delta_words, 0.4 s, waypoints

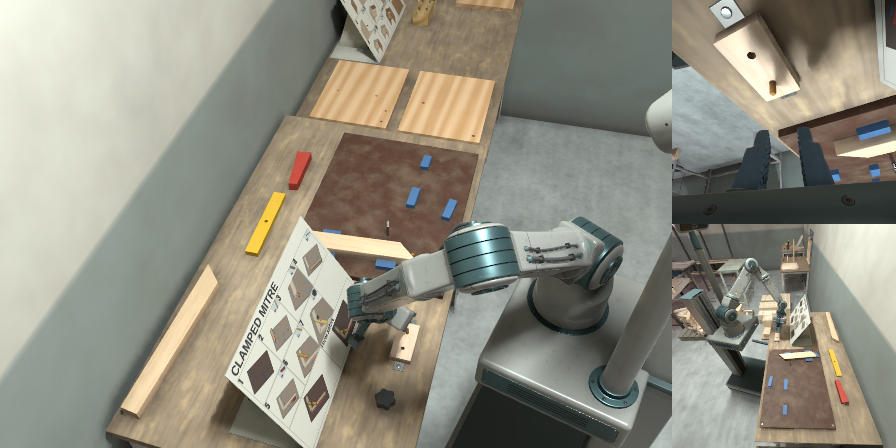R 81 1240 857, 36 82 44, -77 -1 64, 24. Base. Camera 1346, -4 74 68, 100 5 0

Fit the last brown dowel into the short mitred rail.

R right 3 down 45 near 11 tipaway 8 ccw 2 tipright 7 B500500500
